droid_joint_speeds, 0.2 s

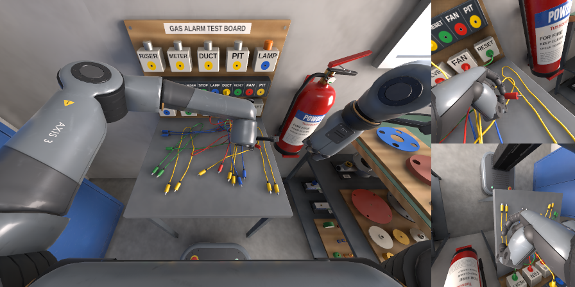R joints 80 121 -75 130 -68 68 69, 406 -308 955, 63 -29 -72, -44 63 -64, 7, tips 17 30 107, 25 63 109, 6 44 75, -13 40 67. L joints 97 26 -95 90 -123 52 -80, 523 -158 800, 1 -26 -97, -99 10 -3, 0, tips 16 -41 107, 25 -55 109, 6 -45 64, -13 -42 57. Torso joints 530. Base. Head 0 50. Camera 127 0 1281, 65 0 -76, 0 -100 0

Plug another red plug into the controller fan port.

[0.00, 0.00, 0.00, 0.00, 0.00, 0.00, 0.00, 0.93, 0.000, 0.000, 0.000, 0.000, 0.000, 0.000, 0.000, 0.000, 0.000, 0.000, 0.000, 0.000, 0.02, 0.00, 0.00, 0.22, -0.11, 0.12, 0.22, 1.00, 0.002, 0.014, 0.010, 0.005, -0.014, 0.010, 0.000, 0.005, 0.006, 0.000, 0.000, 0.000, 0.000, 0.000, 0.000, 0.00, 0.00, 0.00]
